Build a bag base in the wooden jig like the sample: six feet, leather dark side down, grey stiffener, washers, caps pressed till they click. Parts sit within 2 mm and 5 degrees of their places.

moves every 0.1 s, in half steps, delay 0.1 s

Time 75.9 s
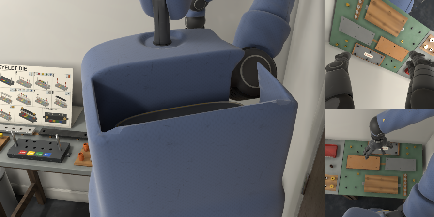C535 R526689570500600500403500475152t500408677i515590678m485590678e602526549

R498498496
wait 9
B500502499
B501508498
B503516495
R494496497 B504524492
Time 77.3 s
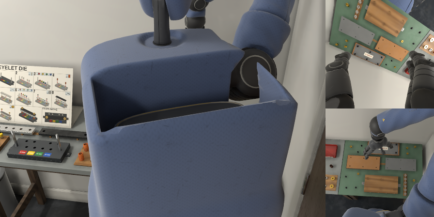C535 R525689569500600500403500475152t500408677i515590678m485590678e600526549

B506532490
B507540488
B508547485
B509553483
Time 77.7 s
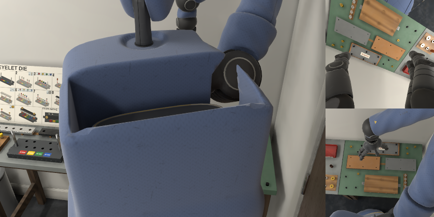C535 R514689567500600500402500479152t500408677i515590678m485590678e586526543

B510558482
B511562480
B512566479
B513569478
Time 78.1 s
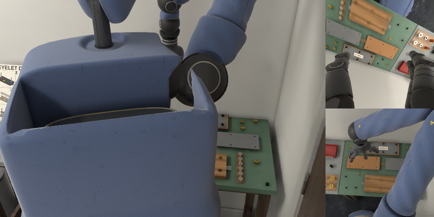C535 R499689565500600500401500483152t500408677i515590678m485590678e573526538

B513571478
B513572478
B513572478
B513571477
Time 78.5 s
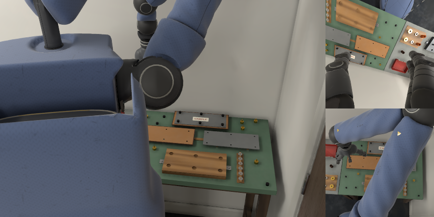C535 R478689563500600500401500490152t500408677i515590678m485590678e550526531

B513569478
B512566479
B511561481
B510557482
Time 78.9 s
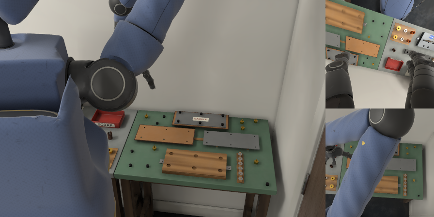C535 R457689562500600500400500496152t500408677i515590678m485590678e527526526

B509551484
B508545486
B507538488
B506531490
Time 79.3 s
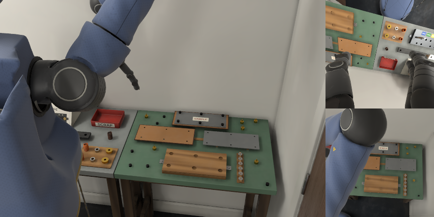C535 R440689562500600500400500501152t500408677i515590678m485590678e507527522

B504523493
B502515495
hold
hold
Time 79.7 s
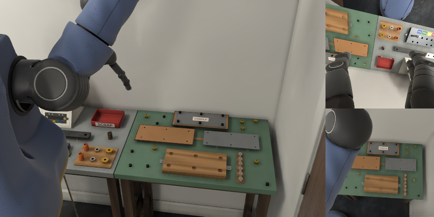C535 R434689563500600500400500503152t500408677i515590678m485590678e502527521

hold
hold
hold
hold
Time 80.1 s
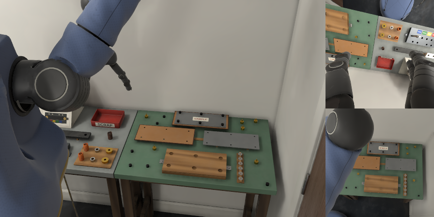C535 R435689563500600500400500503152t500408677i515590678m485590678e502526521

hold
hold
hold
R498494498
